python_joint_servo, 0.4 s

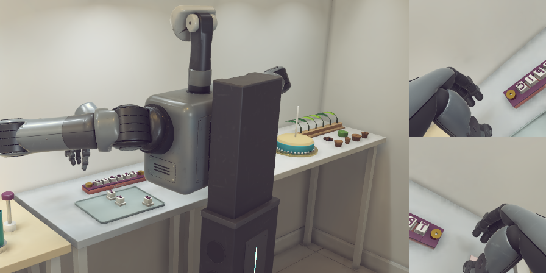R joints 20 98 -42 141 38 -65 92, 477 -308 130, 0 0 -100, 93 -37 0, 42, tips 17 17 123, 26 76 124, 6 76 124, -13 40 67. L joints 67 56 -78 125 37 -71 80, 531 30 137, 2 0 -100, -98 22 -2, 42, tips 17 -18 124, 26 -76 125, 6 -75 124, -13 -40 67. Torso joints 620. Base. Camera -837 1081 763, 60 -75 -29, -77 -63 4
right.servo_j([0.342, 1.713, -0.730, 2.452, 0.656, -1.128, 1.604])
right.gripper.move(0.042)
right.move_thumb(0.017, 0.017, 0.123)
right.move_index(0.026, 0.076, 0.124)
right.move_middle(0.006, 0.076, 0.124)
right.move_ring(-0.013, 0.040, 0.067)
left.servo_j([1.163, 0.983, -1.365, 2.189, 0.652, -1.235, 1.402])
left.gripper.move(0.042)
left.move_thumb(0.017, -0.018, 0.124)
left.move_index(0.026, -0.076, 0.125)
left.move_middle(0.006, -0.075, 0.124)
left.move_ring(-0.013, -0.040, 0.067)
torso.move(0.620)
base.move(0.000, 0.000, 0.000)

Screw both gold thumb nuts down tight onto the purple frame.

right.servo_j([0.323, 1.789, -0.706, 2.475, 0.691, -1.082, 1.617])
right.move_ring(-0.013, 0.040, 0.066)
left.servo_j([1.163, 1.019, -1.350, 2.223, 0.673, -1.241, 1.393])
left.move_thumb(0.016, -0.017, 0.123)
left.move_middle(0.006, -0.076, 0.124)
left.move_ring(-0.013, -0.040, 0.066)
